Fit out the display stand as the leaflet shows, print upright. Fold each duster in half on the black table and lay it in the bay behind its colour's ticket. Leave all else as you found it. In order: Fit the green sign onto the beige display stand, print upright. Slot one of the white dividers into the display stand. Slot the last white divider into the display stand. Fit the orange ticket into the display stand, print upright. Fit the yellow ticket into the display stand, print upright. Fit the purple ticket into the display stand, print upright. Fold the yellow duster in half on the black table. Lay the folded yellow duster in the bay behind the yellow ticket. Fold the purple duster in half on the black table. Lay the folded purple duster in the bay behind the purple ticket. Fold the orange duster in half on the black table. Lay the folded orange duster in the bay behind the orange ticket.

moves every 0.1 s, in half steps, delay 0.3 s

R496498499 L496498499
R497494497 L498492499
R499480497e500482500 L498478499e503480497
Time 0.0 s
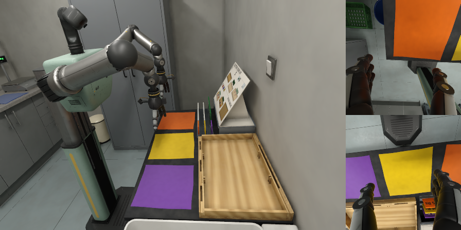C527 R464630488499600500514500599126t500425645i523574647m500574647r477574647e453529422 L468629588500600500486500401126t500576645i523426647m500426647r477426647e423522635

R498462499e500466500 L497462497e503462497
R496450499e500456500 L497450497e501456498
R494454498e500460500 L496452499e501460498
R499456497e500460500 L496456499e503458499
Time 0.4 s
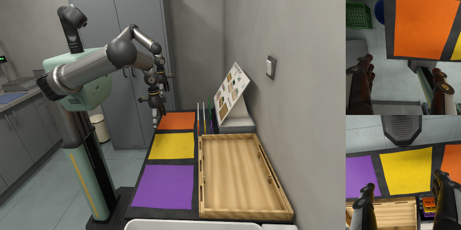C527 R465625488499600500514500599126t500425645i523574647m500574647r477574647e452524421 L468625588500600500486499401126t500576645i523426647m500426647r477426647e422518634

R498464499e501464503 L496462499e507460498
R498474499e505470504 L499472497e511464498
Le510480497
hold
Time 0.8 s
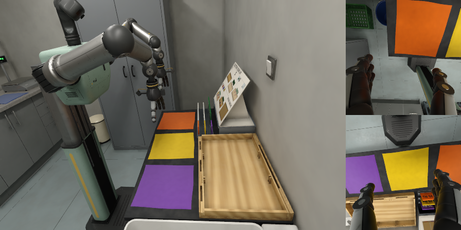C527 R464616488499600500514500599126t500425645i523574647m500574647r477574647e452515421 L468616588499600500486500401126t500576645i523426647m500426647r477426647e422509635

hold
hold
hold
B501501501
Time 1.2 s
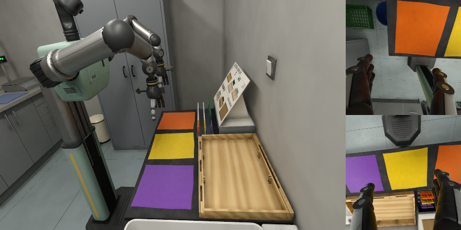C527 R465615488499600500514500599126t500425645i523574647m500574647r477574647e453514422 L468614588499600500486499401126t500576645i523426647m500426647r477426647e423507634

B506507508
B515517519
B525529531
B531537540
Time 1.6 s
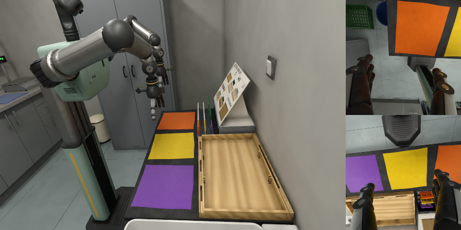C527 R465615489499600500513500599126t500425645i523574647m500574647r477574647e454514423 L468614589500600500487500401126t500576645i523426647m500426647r477426647e423507636

B536543546
B538546550
B537546549
B534542546
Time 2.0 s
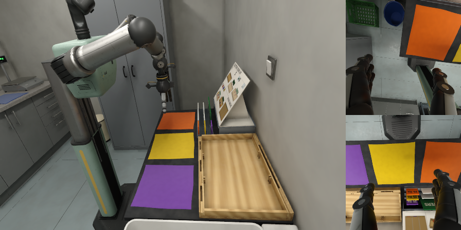C527 R482615515499600500502500600126t500425645i523574647m500574647r477574647e478514448 L473614614499600500498500400126t500576645i523426647m500426647r477426647e422507655

B531537540
B523527530
B516518520
B507507509
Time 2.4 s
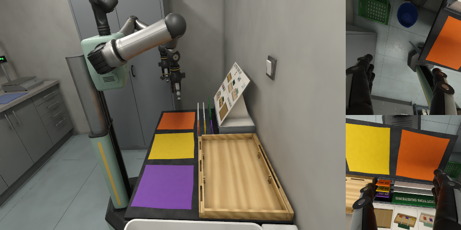C527 R496615549499600499488501599126t500425645i523574647m500574647r477574647e502514480 L474615646500600499512499401126t500576645i523426647m500426647r477426647e417507679

hold
L495494492
hold
hold
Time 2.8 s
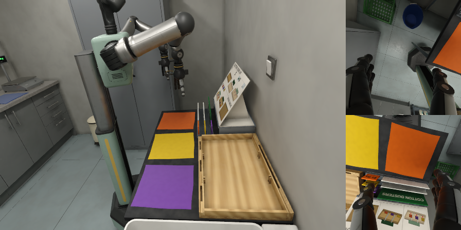C527 R499615557499600499484501599126t500425645i523574647m500574647r477574647e507514489 L473614653500600499516499401126t500576645i523426647m500426647r477426647e416507684

hold
hold
hold
hold
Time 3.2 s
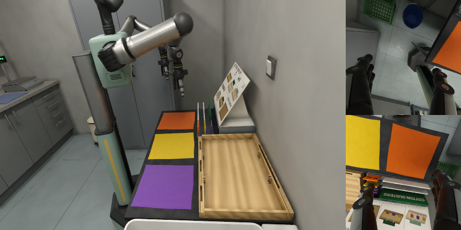C527 R499615557499600499484500599126t500425645i523574647m500574647r477574647e507514490 L473614653500600499516499401126t500576645i523426647m500426647r477426647e416507684

hold
hold
hold
L497500501500498500500
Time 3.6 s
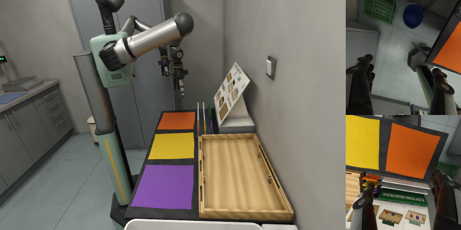C527 R499615557499600500484500599126t500425645i523574647m500574647r477574647e507514490 L473614653500600499515500401126t500576645i523426647m500426647r477426647e416507684

L495498502498494499500
L495496502498492499500
L493496502499490497500e491502501
L493498502499488497500
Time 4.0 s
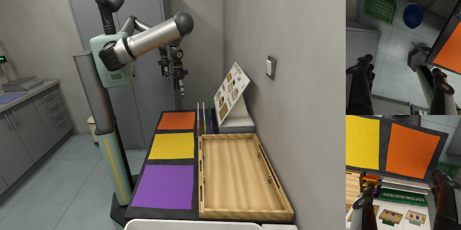C527 R499615557499600499484500599126t500425645i523574647m500574647r477574647e507514490 L473614654500600499517499402126t500576645i523426647m500426647r477426647e415507685

L492498504498486499500
L490498505496484499500e484506503
L490498503495482496500e475506504
L490498503495480496500
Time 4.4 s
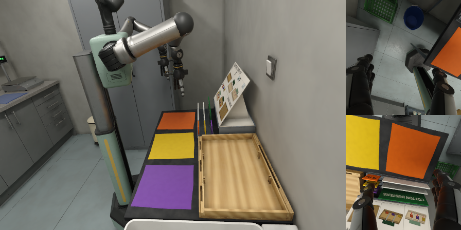C527 R499615557499600499484500599126t500425645i523574647m500574647r477574647e507514490 L472614655501600498526497404126t500576645i523426647m500426647r477426647e412509686

L489500500494478498500
L490502498492478499500
L491504495492478499500e478520507
L492504493490476498500e476522506
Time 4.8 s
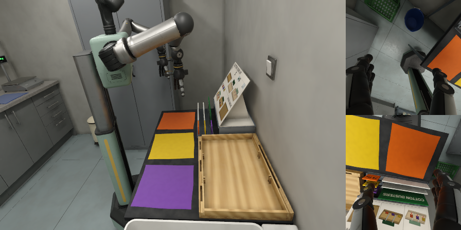C527 R499615557499600499484500599126t500425645i523574647m500574647r477574647e507514490 L470614656504600494540493409126t500576645i523426647m500426647r477426647e406512687

L494504487488474498500e476528506
L495506483488474498500e478534507
L495508479487476500500e482538508
L499508474485476499500e485544507
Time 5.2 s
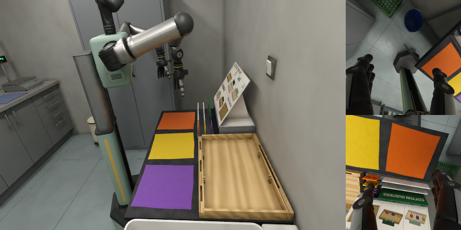C527 R499615557499600499484500599126t500425645i523574647m500574647r477574647e507514490 L470616654507599487556485418126t500576645i523426647m500426647r477426647e400517688

L503510467485476501500e488548510
L505510462483476500500e494552506
L507508458482478502500e501552504
L511506453482480502500e504552506
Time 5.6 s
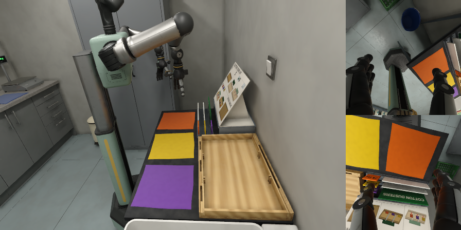C527 R499615557499600499484500599126t500425645i523574647m500574647r477574647e507514490 L470618649510597478570477432126t500576645i523426647m500426647r477426647e397526690

L513506447482482502500e513554505
L516502444484484503500
L517500440483486505500
L516500440485488507500
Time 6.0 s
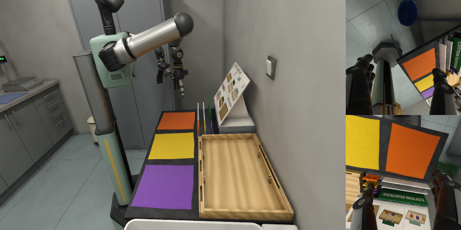C527 R499615557499600499484500599126t500425645i523574647m500574647r477574647e507514490 L472620639513593466580470448126t500576645i523426647m500426647r477426647e397536691

L518498438486490508500e540542502
L518494438486492508500e545532499
L519490437489492507500e548524498
L514490439493494508500e555518496
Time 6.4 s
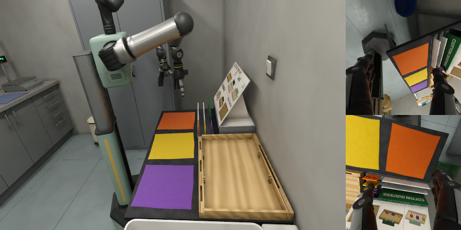C527 R499615557499600499484500599126t500425645i523574647m500574647r477574647e507514490 L476620627512590457586469459126t500576645i523426647m500426647r477426647e403545691

L513488441495496509500e557512495
L513488447497498509500e558506493
L509488452498498510500e558502491
L507488458501496509500e557492491
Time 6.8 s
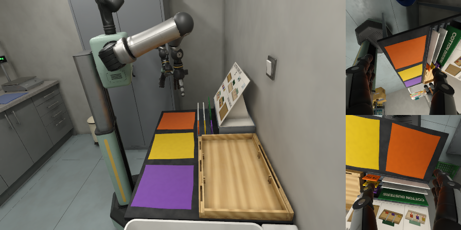C527 R499615557499600499484500599126t500425645i523574647m500574647r477574647e507514490 L480618614508587452589472465126t500576645i523426647m500426647r477426647e414549690

L505488462504498508500e559482490
L505488468507498509500e558478487
L503488474509498510500e559472485
L502490482510496508500e549464488
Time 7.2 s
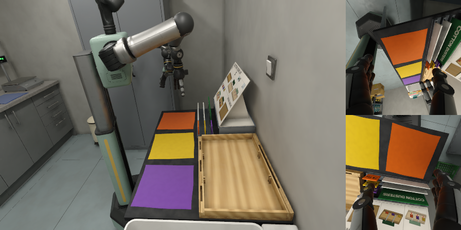C527 R499615557499600499484501599126t500425645i523574647m500574647r477574647e507514490 L482616605503588453592479466126t500576645i523426647m500426647r477426647e426547689

L502490490512496507500e543462486
L502490494515496505500e543462486
L502490501518494504500e540456483
L502490505518492504500e534452483
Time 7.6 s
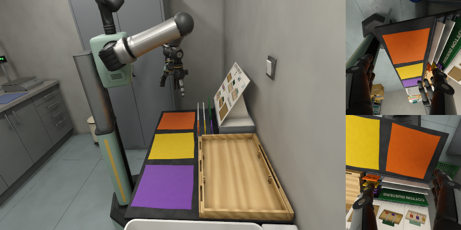C527 R499615557499600499484500599126t500425645i523574647m500574647r477574647e507514490 L483614601498592460594488468126t500576645i523426647m500426647r477426647e437540686

L503490510518492504500e533452480
L503490514518492502500e528454481
L505488517516492502500e521454482
L504490518516490502500e517456483
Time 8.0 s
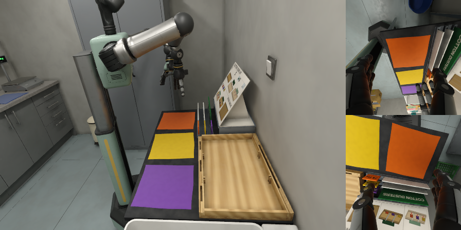C527 R499615557499600499484500599126t500425645i523574647m500574647r477574647e507514490 L484612603497596471596495471126t500576645i523426647m500426647r477426647e444530682

L503488520517490500500e515458482
L503488522517492500500e512460483
L503486522515492499500e511462481
L503488520513492498500e508464484
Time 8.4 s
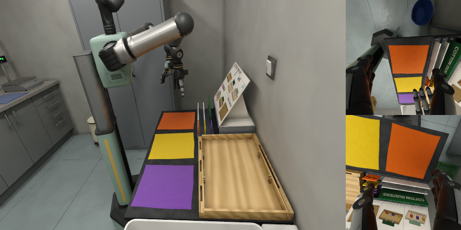C527 R499615557499600499484500599126t500425645i523574647m500574647r477574647e507514490 L485611608497599483598499478126t500576645i523426647m500426647r477426647e447520678

L502488518511492498500e505468485
L502490518511492500500e505472487
L501490515509494499500e505480487
L500490511509494499500e506482489
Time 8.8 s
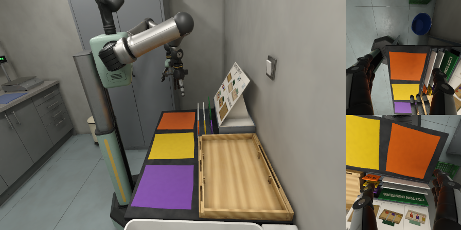C527 R499615557499600499484500599126t500425645i523574647m500574647r477574647e507514490 L486608613499600493599500484126t500576645i523426647m500426647r477426647e448512675

L499492508e503486491
L500494506504498499500e502490494
L499496502503498499500e505496493
hold
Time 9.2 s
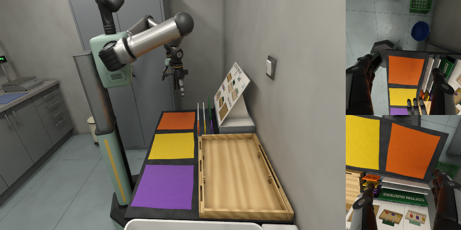C527 R499615557499600499484500599126t500425645i523574647m500574647r477574647e507514490 L487607616500600499599500488126t500576645i523426647m500426647r477426647e448508674

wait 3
L497496497
L495496496
hold
hold
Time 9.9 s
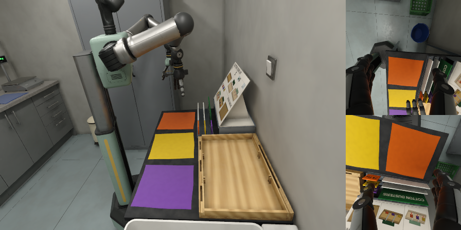C527 R499615557499600499484500599126t500425645i523574647m500574647r477574647e507514490 L487606617500600500599500489126t500576645i523426647m500426647r477426647e448508673

hold
R506500494500492500500t500503500i500497500m500497500r500497500 L499498497t500496500i500504500m500504500r500504500
R514502490498484499500t500507500i500493500m500493500r500493500 Lt500493500i500507500m500507500r500507500
R524504485499476497500t500509500i500491500m500491500r500491500 Lt500490500i500509500m500509500r500509500
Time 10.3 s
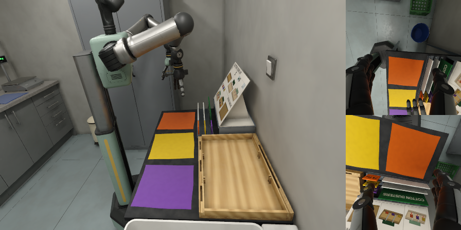C527 R499615557499600499484500599126t500425645i523574647m500574647r477574647e507514490 L487606617500600500599500489126t500576645i523426647m500426647r477426647e448508673

R531504484499468497500t500510500i500490500m500490500r500490500 Lt500490500i500510500m500510500r500510500
R537506481499464497500t500509500i500490500m500490500r500490500 L499498497t500491500i500510500m500510500r500510500
R535506479499464497500t500508499i500489499m500489499r500489499 Lt500492500i500511500m500511500r500511500
R537506480499462497500t500506499i500489499m500489499r500489499 Lt500494500i500511500m500511500r500511500
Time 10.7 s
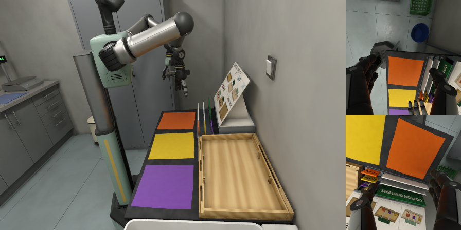C527 R504616555500600498467502594112t500434646i523563647m500563647r477563647e507513488 L487606617500600500599500489112t500566645i523436647m500436647r477436647e448508673

R537506481497462497500t500506500i500489500m500489500r500489500 Lt500494500i500511500m500511500r500511500
R537506480498462495500t500507500i500490500m500490500r500490500e498492495 Lt500493500i500511500m500511500r500511500
R535506481499464497500t500508499i500489500m500489500r500489500e496490492 Lt500492499i500510500m500510500r500510500
R537504481499462497500t500509499i500489500m500489500r500489500 Lt500491499i500504500m500504500r500504500
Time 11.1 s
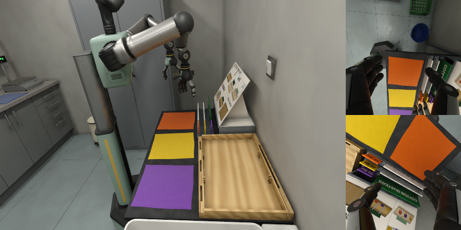C527 R513618551503600497442504581091t500442645i523550646m500550646r477550646e507513486 L487606617500600500599500489090t500558646i523450647m500450647r477450647e448508673

R537506480499462497500t500510500i500488500m500488500r500488500 Lt500491500i500503500m500503500r500503500
R535506479499464497500t500510500i500488500m500488500r500488500 Lt500494500i500500499m500500499r500500499
R537506480497464497500t500510500i500488500m500488500r500488500 Lt500495500i500505499m500505499r500505499
R537506481498462495500t500510500i500488500m500488500r500488500 Lt500501500i500501500m500501500r500501500
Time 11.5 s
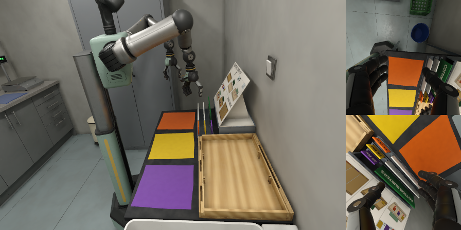C527 R521619547505600497422506562069t500451645i523537646m500537646r477537646e506511484 L487606617500600500599500489074t500549645i523458647m500458647r477458647e448508673

R537506481499462496500t500510500i500488500m500488500r500488500 Lt500498499
R539510480499462497500t500511500i500490500m500490500r500490500 Li500500501m500500501r500500501
R542520479499464497500t500512500i500495500m500495500r500495500 Lt500488499i500506500m500506500r500506500
R541540481499468497500t500512500i500497500m500497500r500497500e507518505 Lt500499500i500501500m500501500r500501500
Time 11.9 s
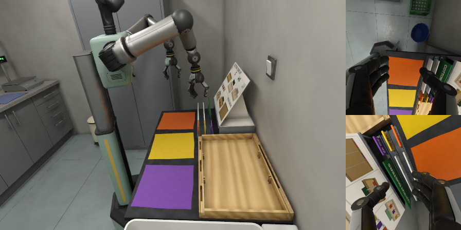C527 R529621543508600498408508538043t500462645i523523647m500523647r477523647e506511483 L487606617500600500599500489069t500546645i523460646m500460646r477460646e448508673

R542554483499472497500t500512500e512538507 Lt500499501i500499500m500499500r500499500
R529552489499484497500t500502500i500498500m500498500r500498500e515550501 Li500497500m500497500r500497500
R515540493t500510497i500494498m500494498r500493498e511542500 Lt500501500
R504520495t500502500i500499500m500499500r500499500
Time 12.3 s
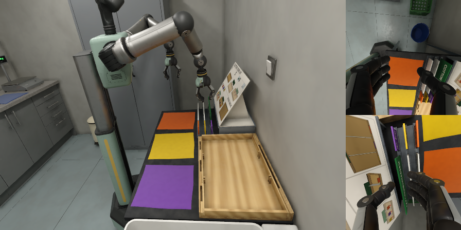C527 R539629539509600499401510514025t500475645i523517647m500517647r477517647e508515483 L487606617500600500599500489062t500541645i523462647m500462647r477462647e448508673

R499504497t500504500i500501500m500501500r500501500
Rt500504499i500499500m500499500r500499500
Rt500512495i500494498m500494498r500495498
R498500499t500501501i500501501m500501501r500502501
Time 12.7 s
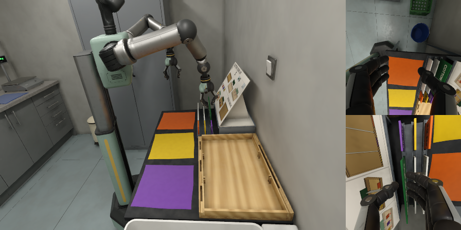C527 R541635538510599499401510512017t500480644i523515646m500515646r477515646e509520483 L487606617500600500599500489064t500542645i523460647m500460647r477460647e448508673

Rt500498502
R499502508500498500500r500504501
R501504522i500502500m500502500
R503508544
